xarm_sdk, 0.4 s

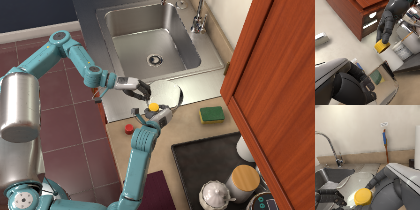R 638 -37 169, -4 80 -60, 100 4 -1, 20, tips 15 21 124, 16 69 125, 6 44 65. L 638 64 100, 62 -34 -71, -66 26 -70, 0, tips 15 -40 124, 21 -57 124, 4 -54 125. Camera 352 -705 1266, 23 51 -83, 95 -31 7
right.set_servo_cartesian([638.2, -37.3, 169.3, -178.7, -53.4, 91.4])
right.set_gripper_position(181)
right.move_thumb(15.3, 21.2, 124.1)
right.move_index(15.5, 69.5, 125.5)
right.move_middle(6.4, 43.8, 64.6)
left.set_servo_cartesian([638.2, 64.0, 100.4, -135.4, -3.4, -115.2])
left.set_gripper_position(3)
left.move_thumb(15.3, -39.7, 123.6)
left.move_index(21.4, -56.5, 124.4)
left.move_middle(4.0, -53.6, 125.0)

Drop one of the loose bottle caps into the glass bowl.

right.set_servo_cartesian([703.8, 19.5, 161.2, -179.3, -54.6, 102.1])
right.set_gripper_position(49)
right.move_thumb(16.2, 34.3, 121.4)
right.move_index(17.2, 55.5, 122.2)
right.move_middle(6.4, 44.8, 62.8)
left.set_servo_cartesian([637.9, 64.4, 101.8, -134.9, -3.4, -115.2])
left.set_gripper_position(0)
left.move_thumb(17.8, -55.8, 117.5)
left.move_index(21.0, -50.1, 122.2)
left.move_middle(4.6, -45.3, 120.3)
